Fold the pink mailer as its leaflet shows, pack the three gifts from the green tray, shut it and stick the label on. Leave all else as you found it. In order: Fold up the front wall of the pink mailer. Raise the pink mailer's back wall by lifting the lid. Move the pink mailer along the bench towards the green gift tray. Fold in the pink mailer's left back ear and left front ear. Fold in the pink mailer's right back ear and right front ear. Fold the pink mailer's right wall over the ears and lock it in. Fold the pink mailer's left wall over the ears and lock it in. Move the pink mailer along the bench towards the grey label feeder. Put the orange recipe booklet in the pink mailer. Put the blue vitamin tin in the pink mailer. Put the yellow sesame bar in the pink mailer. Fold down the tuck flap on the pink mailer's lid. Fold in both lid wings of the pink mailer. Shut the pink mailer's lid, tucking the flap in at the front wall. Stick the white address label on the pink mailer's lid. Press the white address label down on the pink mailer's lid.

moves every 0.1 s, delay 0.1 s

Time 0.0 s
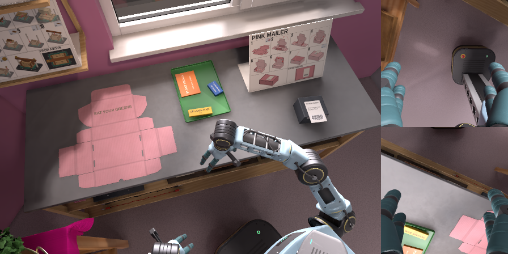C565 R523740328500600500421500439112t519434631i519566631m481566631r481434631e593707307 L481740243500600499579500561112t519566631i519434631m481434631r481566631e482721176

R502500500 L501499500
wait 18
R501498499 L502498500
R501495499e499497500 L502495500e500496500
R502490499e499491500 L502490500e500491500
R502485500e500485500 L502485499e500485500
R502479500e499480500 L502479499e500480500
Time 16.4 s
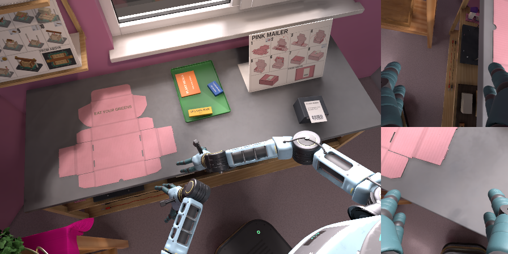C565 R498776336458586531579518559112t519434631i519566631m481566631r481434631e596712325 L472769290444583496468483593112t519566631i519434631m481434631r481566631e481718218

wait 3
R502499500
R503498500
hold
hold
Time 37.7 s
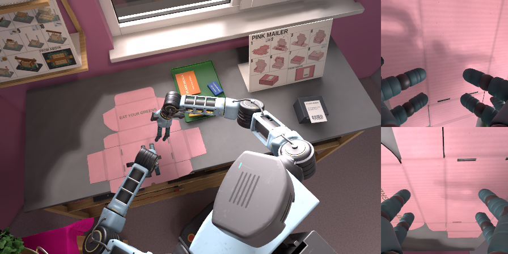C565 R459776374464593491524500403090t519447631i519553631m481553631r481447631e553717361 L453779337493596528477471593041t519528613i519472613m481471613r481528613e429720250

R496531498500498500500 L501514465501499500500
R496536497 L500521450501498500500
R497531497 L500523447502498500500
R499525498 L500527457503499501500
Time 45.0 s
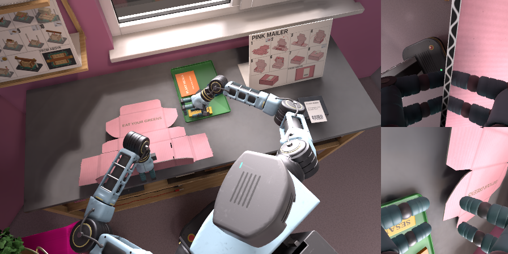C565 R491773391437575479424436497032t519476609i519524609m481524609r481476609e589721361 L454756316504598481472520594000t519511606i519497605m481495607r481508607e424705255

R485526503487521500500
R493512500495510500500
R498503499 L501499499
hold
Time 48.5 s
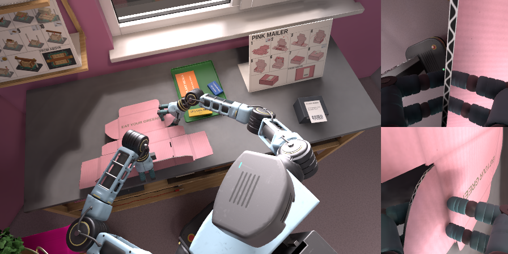C565 R463783390430570488429433523003t519490609i519509608m481507605r481485606e565727358 L454756316504598480472521594000t519510606i519497606m481495606r481508607e424703256

R496490514528491511500i500488491m500491494r500508496 L499540508511501503500i500512490m500513489
R497490511528491512500i500490494r500506498 L499538509510501503500t500492494r500484483
R498489508528490512500 L498536509510500503500m500513490
R498489505528490512500t500511489 L497534510509500503500t500492493
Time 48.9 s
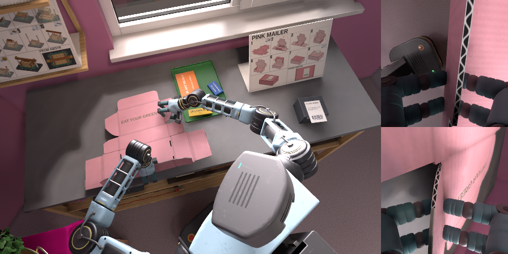C565 R461779396422563502437423494000t519492608i519505604m481503604r481490603e568728358 L453769319502600491472509596000t519510607i519497606m481495605r481508607e424708252

R499489503528490513500 L497533510509500503500i500512489
R499489500528489513500i500489491r500506498 L497531511509500503500
R500491497528488512500 L498531512509500503500
R501491495528488512500 L497530513509500503500
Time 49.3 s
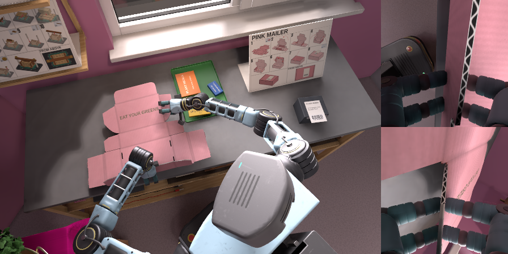C565 R460776399414549511450421463000t519493607i519506606m481503603r481489603e572731356 L452781322500600501472499596000t519510607i519497606m481495606r481507607e425712251

R501493493528488512500i500488489r500506499 L497530514509500503500
R501494492526488511500 L497528513508500503500
R501496492519491508500i500487487m500494495r500505500 L498519510506499503500
L499509507504499502500
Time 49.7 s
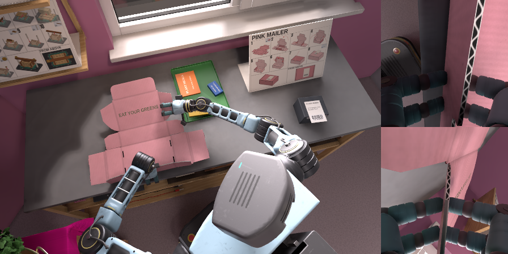C565 R460772399407534512467432435000t519493607i519507607m481502603r481489602e573736350 L451791326498600510473490596000t519510607i519497606m481495606r481507607e428716251

Ri500486486m500494497r500505501 L499503504
hold
hold
hold
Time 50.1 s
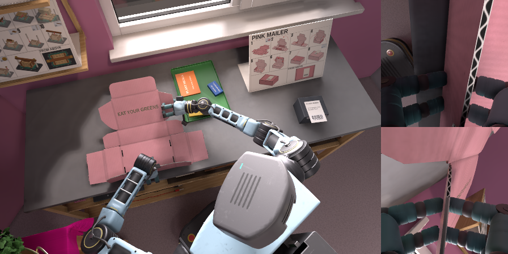C565 R460771398405528512472437428000t519494607i519507607m481502602r481488603e573738347 L451794327496599513473487595000t519510606i519497605m481494606r481507607e428717251

R501496487509495500500t500510489i500486485m500495498r500506501 L499500504498500499500
R504490478518492501500 L499500504496500498500i500512492
R506486470526490502500 L499501505494500498500
R507484467529490502500 L499501505493499497500
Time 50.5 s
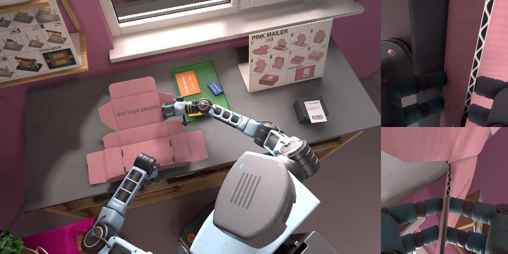C565 R461770396404526512475442422000t519493607i519506607m481502602r481488603e574739346 L451794327497599511473489596000t519510606i519497605m481494606r481507607e429717252

R507485466529489502500i500486484m500496500 L499501505492499497500
R507487467529488502500 L499501505492499497500
R508491466528487502500
R508493465528486501500
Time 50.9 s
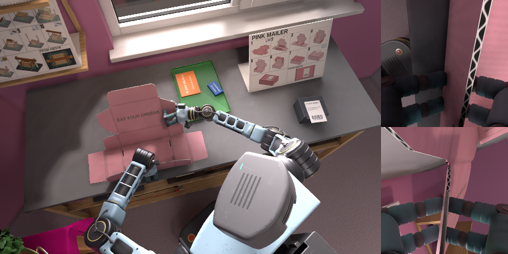C565 R463764386402519509485470406000t519493607i519506607m481502602r481488604e581742342 L451794328499600503473497596000t519510606i519497605m481494606r481507607e430717256

R508495464528486501500t500510488i500486483m500497501r500505502 L500501501
R509497464528487501500
R509501463529488501500
R510506461528489502500i500486482r500506500
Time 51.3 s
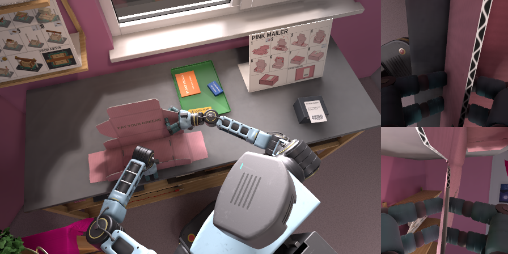C565 R465762375401515501499501400000t519493607i519506607m481502602r481488605e585744336 L451794329500600500473500596000t519510606i519497605m481495606r481507607e431717258

R511513459522491500500
R511520458514494497500 Li500511493m500514490r500484481
R510530462505498495500
R509536468499500495500t500509492i500488487m500493495r500510491e508507477
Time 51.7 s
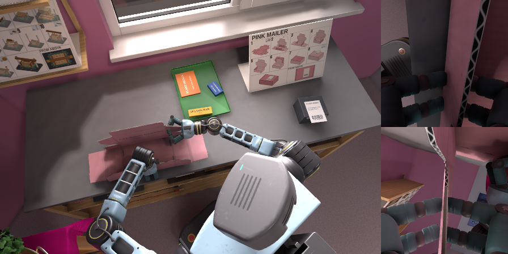C565 R468763362401513495508528404000t519493607i519505607m481503602r481489605e589746330 L451794328500600500473499596000t519510606i519497605m481495606r481507607e431717258

R507532480e503506480
R504524492e500505487
Re500501495
R501511504497500498500
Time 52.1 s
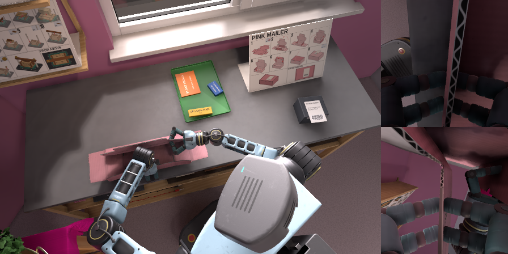C565 R470770353401515495509529405000t519491607i519504606m481503601r481490604e591748324 L451794328500600501472499596000t519510606i519497605m481495607r481507607e431717258

R498498517493499497500
R494485531487499496500
R492480542482500496500
R490481546478501497500
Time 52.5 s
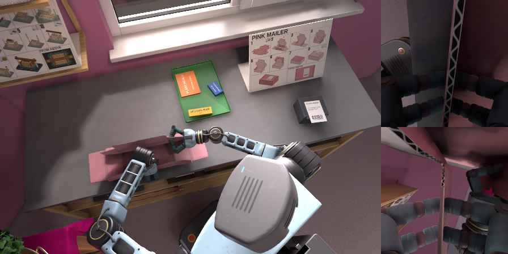C565 R469768356402517494510524404000t519492607i519505606m481503601r481490604e591747328 L451794329500600501472499596000t519510606i519497606m481495607r481507607e431717258

R491489543476503497500
R491494541475504497500
R492500538475506498500
R493503536475507498500
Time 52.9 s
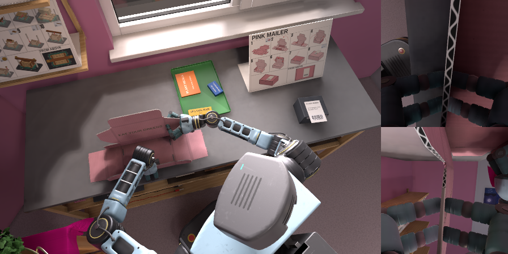C565 R465762372402518491508496400000t519492607i519505606m481503601r481490605e584743339 L451794329500600500472499596000t519510606i519497606m481495607r481507607e431717258

R493505534475508499500
R493506531477508499500
R495505522483506499500i500488490r500510490
hold
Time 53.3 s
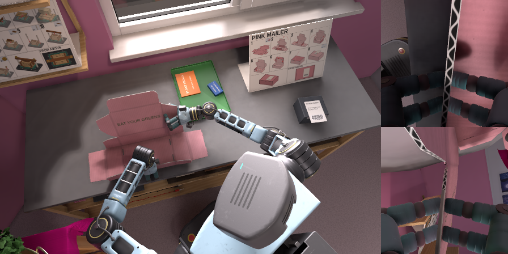C565 R463763382402517494501472404000t519493606i519505605m481503602r481489605e579742342 L451794329500600500472500596000t519510606i519497606m481495607r481507607e431717258

R499500504
Ri500489491m500492493
hold
hold
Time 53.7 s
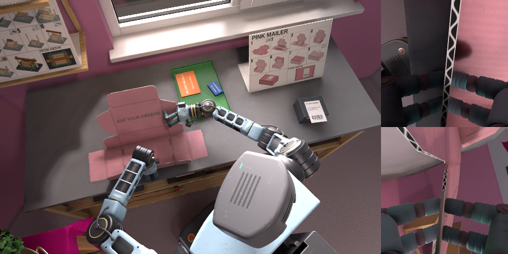C565 R463764385402518495498464407000t519493606i519505605m481503602r481489605e577741343 L451794329500600500472500596000t519510606i519497606m481495607r481507607e431717258

R507499501 L507500501
R515499503t500508494i500489492r500510489 L515499503
R528499506 L529499506t500493495m500514488
R539499508 L540499508
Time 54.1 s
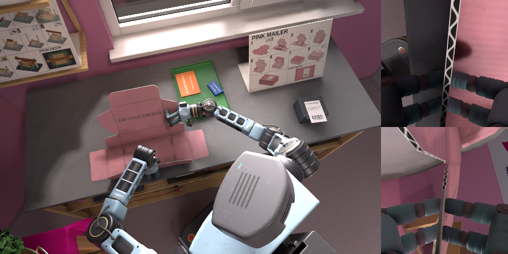C565 R465764386402518495498464407000t519493606i519505605m481503602r481489605e579741343 L453794330500600500472500596000t519510606i519497606m481495607r481507607e432717259

R548499510 L549499510
R552499511 L553499510
R553499512i500489493m500491492r500511488 L555499511500499499500
R554499512500499501500 L555499511
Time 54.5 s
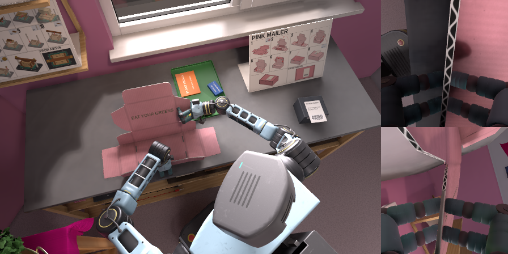C565 R480764389402518496497464407000t519493606i519505605m481503602r481489605e589740342 L469793333499600500472500596000t519510606i519497606m481495607r481507607e437719264

R554499512e527496492 L555499512
R554499512 L555499512
R554499511 L555499512
R554499511 L555499511
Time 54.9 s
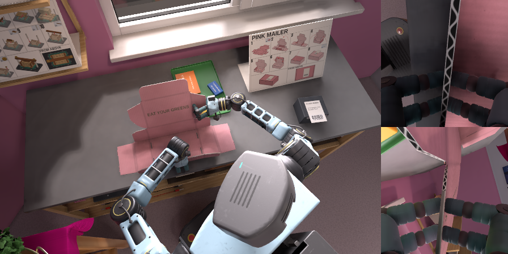C565 R498764394402518495498464407000t519493606i519505605m481503602r481489605e600738340 L487793337500600500471500596000t519510606i519497606m481495607r481507607e446722272

R553499511 L555500511
R553500511 L555500511
R552500511500499501500t500508496i500490494m500491491r500511487 L553499511501499499500
R550500511 L550499510
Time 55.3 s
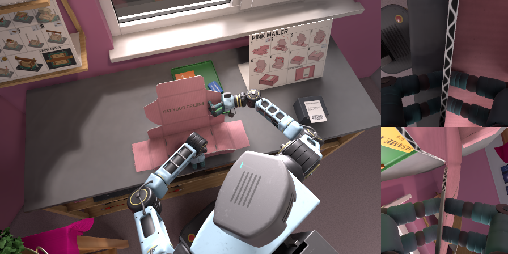C565 R518764398402518494498464407000t519493606i519505605m481503602r481489605e610734337 L507793342500600500471500596000t519510606i519497606m481495607r481507607e462723282

R541499509 L542499508
R531499506 L532499506
R518499503 L519499503
hold
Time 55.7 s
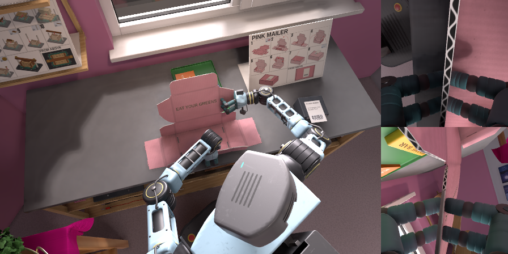C565 R529764401402519494499464407000t519493607i519506605m481503602r481489605e613732337 L518793344500600500470500596000t519510606i519497606m481495607r481507607e470722285

hold
Rt500508495i500490494m500491490r500511486
hold
R500499499500501502500 Lt500494496m500515487
hold
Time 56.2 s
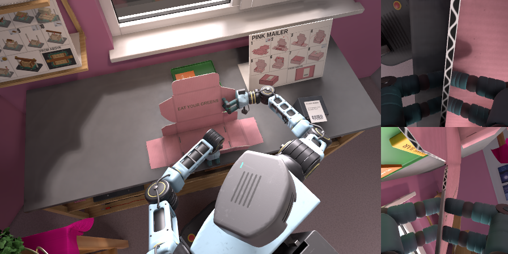C565 R530764401402519493499464407000t519493607i519506605m481503602r481489605e613731337 L519793344500600500470500596000t519510606i519497606m481495607r481507607e472722285

hold
hold
R499499498
R498499498i500490496m500491489 L499500498 B500500498
R495499497500500501500 L497500497500499500500 B500499496
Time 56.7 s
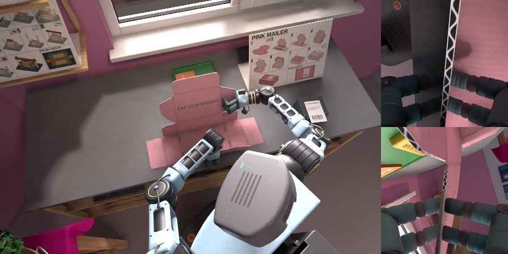C565 R530764401402518494499464407000t519493607i519506605m481503602r481489605e613731337 L519793344500600500470500596000t519510606i519497606m481495607r481507607e472722285

R493499497500499501500 L495499496500498500500 B501499494
R490499497 L494499496 B501499493
R487499497500498502500 L492499496500498499500 B501499491
R484499495500498502500 L490500495500497499500 B500498489
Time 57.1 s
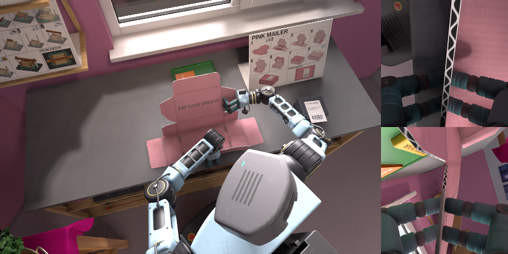C565 R530764401402518494499464407000t519493607i519505606m481503602r481489605e614732337 L519793345500600500471500596000t519510606i519497606m481495607r481507607e471722286

R483499495500498502500 L489500494500497499500 B501498487
R481499494500497502500 L489499493500496499500 B501498485
R478499494500497502500t500507496i500491496m500490488r500512485 L486499492500496499500 B501498483
R475499493500496502500 L485500492500496499500 B501497482
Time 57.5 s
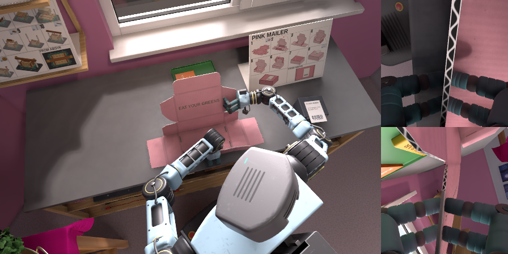C565 R531764401402517494499464407000t519493607i519505606m481503602r481489605e614732337 L520793345500600500471500596000t519510606i519497606m481495607r481507607e469723288

R474499493500496501500 L484500491500495500500 B502497481
R472499493500496501500 L483500491500495500500 B502497480
R471499493500496501500 L482499491500494499500 B501497479
R469499492500495502500 L480499490500495499500 B501497478
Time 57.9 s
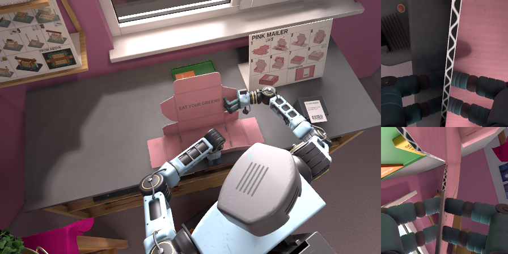C565 R531764401402518495499464407000t519493607i519505606m481503602r481489605e615734337 L520793345500600501471499596000t519510606i519497606m481495607r481507607e466724292

R468499491500495502500 L480499489500494499500 B502497477
R467499491500495502500 L479500489500494500500 B502496476
R465499491500495501500 L478500489499494500500 B501496475
R466499491500495501500 L478500489499494500500 B501496475
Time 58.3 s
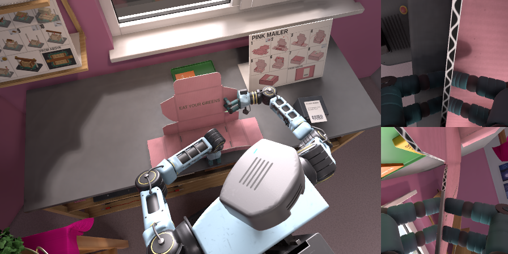C565 R532764401402517495499464407000t519493607i519505606m481503602r481489605e616735336 L520793345500600501471499596000t519510606i519497606m481495607r481507607e463725295

R466499491500495501500 L479500488500494499500 B502497475
R465499491500495501500 L478500489500494499500 B502497476
R464499492500494501500 L478500489500494499500m500515486 B502496476
R465499491500494502500i500492497m500490487r500512484 L478499489500494500500 B502496476
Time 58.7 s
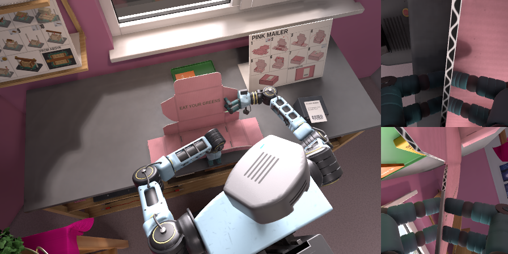C565 R532764401402518495498464407000t519493607i519505606m481503602r481489605e617736336 L520793345500600500471500596000t519510606i519497606m481495607r481507607e459725299

R466499491500495502500e475504509 L479499489500494500500 B502497476
R467499491500495502500e476504508 L479500490500494499500 B501497476
R467499491500495501500e477503508 L479500489499494499500 B501496477
R469499492500495501500e478502509 L481500490499494499500 B502497478
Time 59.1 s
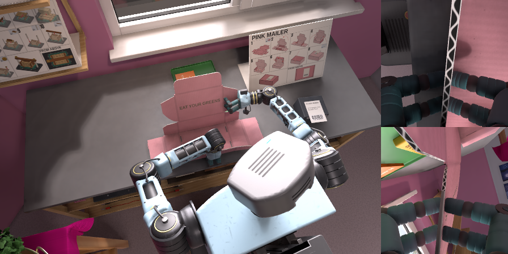C565 R532764401402517495499464407000t519493607i519505606m481503602r481489605e616737335 L520793345500600501472499596000t519510606i519497606m481495607r481507607e457725303

R471499493500496501500e479502508 L482499490499495500500 B502497480
R471499493500496501500e480501508 L482500491500495499500 B501497481
R473499493500497501500e482502507 L483500491500495499500 B501497482
R476499493500497502500e482501507 L485500492500495500500 B501498483
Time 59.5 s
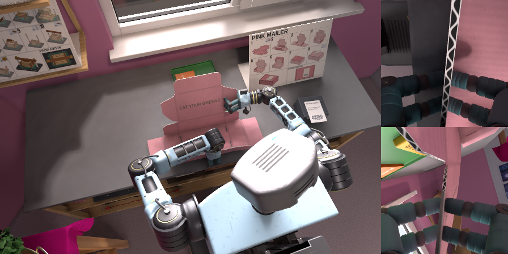C565 R532764401402517495499464407000t519493607i519505606m481503602r481489605e615737335 L520793345500600500471500596000t519510606i519497606m481495607r481507607e455725306

R478499494500497502500e483500507 L486499493500496500500 B501498485
R479499495e485501506 L487499494500497500500 B501498487
R482499495500498501500e487501505 L489500494500497499500 B501498488
R484499495500498501500t500507497i500492498m500490486r500512483e488501504 L491500495 B501499490
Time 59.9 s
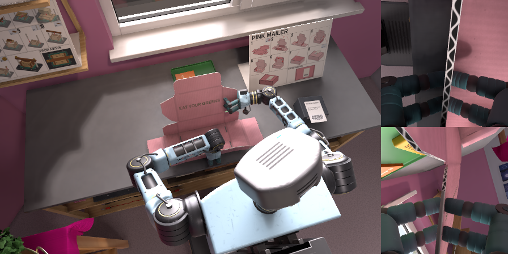C565 R531764401402517495498464407000t519493607i519505606m481503602r481489605e615737335 L520793345500600500471500596000t519510606i519497606m481495607r481507607e453725309

R487499496e489501504 L492500496500498499500 B501499492
R489499497500499502500e491500503 L493499496 B500499494
R492499497e493500503 L496499497500499500500 B500499496
Re495500502 L498499497500499500500 B500500498
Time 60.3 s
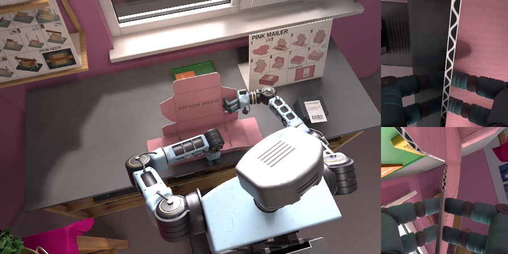C565 R531764401402517494499464407000t519493607i519505606m481503602r481489605e614737335 L520793344500600500471500596000t519510606i519497606m481495607r481507607e452725310

hold
L499500499t500494497m500515485
hold
R499499499
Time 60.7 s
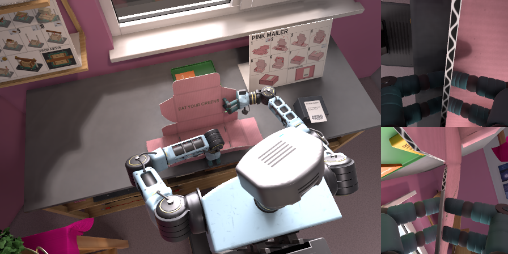C565 R530764401402517494499464407000t519493607i519505606m481503602r481490605e614737335 L519793344500600500470500595000t519510606i519497606m481495607r481507607e452724310

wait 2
R501499499500500500500t500503499i500496500m500494493r500507492
Rt500500501i500500501m500501500r500501500
R502499499t500498500i500502500m500502500r500498500
R503498499t500496500i500504500m500504501r500496500
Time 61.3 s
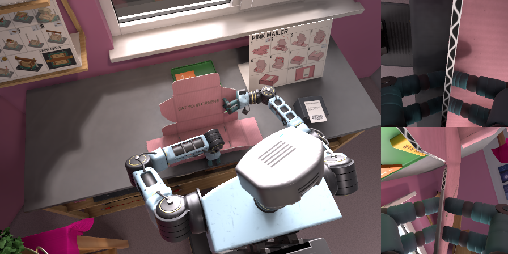C565 R531764401402518494499464407000t519492608i519506607m481504603r481489606e614736335 L519793344500600500470500595000t519510606i519497606m481495607r481507607e452724310

R507498499t500489500i500512501m500512502r500490501
R515496499t500485500i500518501m500517504r500486503 L500499499500500500500t500495498i500509494m500512489r500487486
R532494500t500489501i500514502m500515505r500489504 Lt500498499i500503498m500504497r500495496
R548490500501499499500t500495501i500507501m500509504 L500498499t500501500i500499500m500499500r500501500
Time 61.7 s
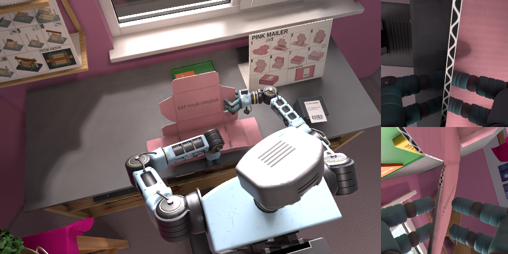C565 R533763401402517494499464407023t519479608i519519608m481516605r481478608e615736335 L519793344500600500470500596000t519510607i519497606m481495607r481507607e452724310

R557482494504496492500t500490507i500511508m500514510r500485513 L500498499t500503500i500497500m500497500r500503500
R556474484509492483500t500482518i500522522m500524523r500475522 L500497499t500505500i500495500m500495500r500505500
R547473473511490476500t500472521i500526521m500526521r500471520 L499497499t500515503i500478502m500481501r500517501
R534478465513488473500r500480512 L499494498t500530515i500468511m500467509r500526511
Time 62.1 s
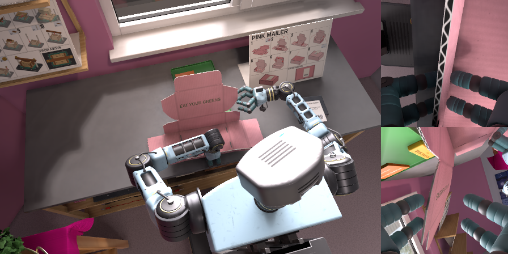C565 R551758399405529491499469405054t519465621i519535622m481535622r481459625e628733332 L520793344500600500470500596005t519515607i519493607m481490608r481511607e452724310

R511493457513487472500t500488506i500513506m500514506r500487504 L500479495t500521512i500474511m500473511
R488507451513487472500t500496501i500507502m500508502r500494501 L501461492t500512508i500482510m500483510r500516510
R473517446513487472500r500497500 L502444488m500494505
R465522446513487472500e494499507 L499438487
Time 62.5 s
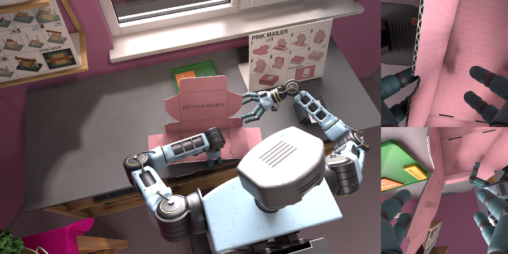C565 R555757385420558486504482402089t518447631i519552631m481552631r481441631e642724330 L520785343500600500470500595057t519538620i519465618m481463619r481535618e451723310

R460529456513487473500 L481448495501500497500r500502501
R455535469514488473500 L461463503502500494500
R451540480514488472500r500501500 L443476511502500491500
R451539485514489473500 L435481514502500489500
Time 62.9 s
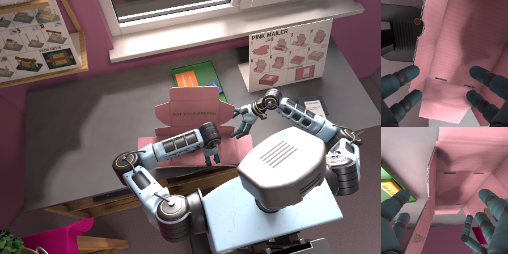C565 R540770371447584487516495401090t518447631i519553631m481553631r481441631e633727336 L511768342505600502470499595060t519538620i519462620m481462620r481538620e439715306

R464528490510492480500r500502500 L433483515503500489500
R480514494 L434486514503500490500
R494504497503498496500 L436496514504500490500
R500501498 L438508514504500490500
